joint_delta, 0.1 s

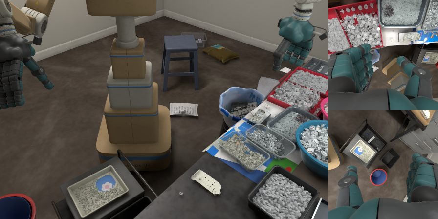R joints 36 23 89 36 -99 28, 649 -250 966, 35 22 -91, 92 -26 29, 156, tips 0 -96 181, 43 93 184, 14 93 184, -14 93 184, -43 93 184. L joints 15 71 66 68 -97 111, 412 698 942, -3 -2 -100, 63 -78 0, 76, tips 0 56 181, 43 -46 184, 14 -46 184, -14 -46 184, -43 -46 184. Torso joints 556. Camera 1357 188 1457, -78 1 -63, 1 100 0

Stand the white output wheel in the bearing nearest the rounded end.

R500500501501500501500 L532476526463482585479t500489500i500512500m500512500r500512500l500512500
